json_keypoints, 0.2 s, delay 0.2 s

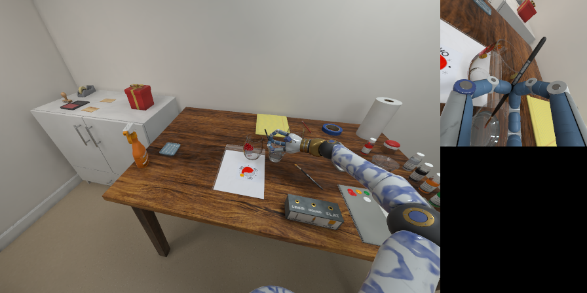R 705 232 120, 26 93 -26, 93 -16 32, 3, tips 0 -13 132, 7 5 133, -6 5 133. Base. Camera 19 187 580, 72 32 -61, 40 -91 0
{"arm": {"points": [674.2, 120.1, 152.0, 694.0, 233.7, 116.7, 715.6, 229.8, 124.2], "thumb": [0.0, -12.8, 132.4], "index": [6.7, 4.9, 132.9], "middle": [-5.8, 5.0, 132.6]}, "base": [0.0, 0.0, 0.000]}

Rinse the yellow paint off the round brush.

{"arm": {"points": [681.4, 107.3, 152.1, 702.6, 220.6, 117.4, 721.2, 217.3, 123.8], "thumb": [0.0, -8.6, 130.1], "index": [2.5, 1.7, 128.9], "middle": [-1.9, 1.0, 129.5]}}
